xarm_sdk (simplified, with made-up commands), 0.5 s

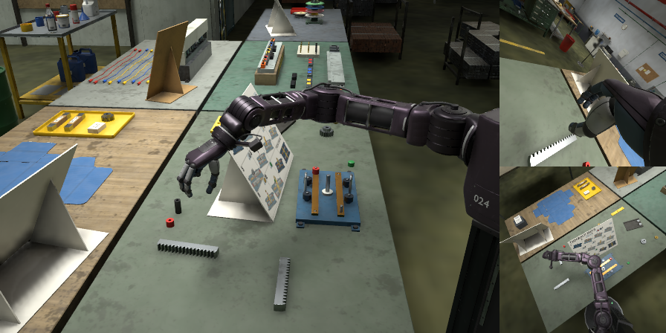R 574 -430 211, 19 -2 -98, 98 -10 19, 36, tips 13 15 105, 20 64 105, 5 64 105, -8 34 55, -18 33 50. Base. Camera 974 387 739, -49 -74 -46, -83 56 -2
arm.set_servo_cartesian([573.7, -429.8, 210.9, 169.0, -0.1, 84.0])
arm.set_gripper_position(380)
arm.move_thumb(12.8, 15.1, 104.6)
arm.move_index(20.2, 63.7, 105.4)
arm.move_middle(5.3, 63.7, 105.3)
arm.move_ring(-8.2, 33.8, 55.4)
arm.move_little(-18.3, 33.1, 50.2)
base.move(0.0, 0.0, 0.0)

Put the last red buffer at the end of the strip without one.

arm.set_servo_cartesian([573.9, -430.0, 158.5, 168.9, -0.1, 84.0])
arm.set_gripper_position(382)
arm.move_thumb(13.1, 14.8, 104.5)
arm.move_index(20.2, 64.1, 105.4)
arm.move_middle(5.3, 64.1, 105.3)
arm.move_ring(-8.2, 34.2, 55.4)
arm.move_little(-18.4, 33.5, 49.7)
base.move(-0.1, 0.0, 0.0)
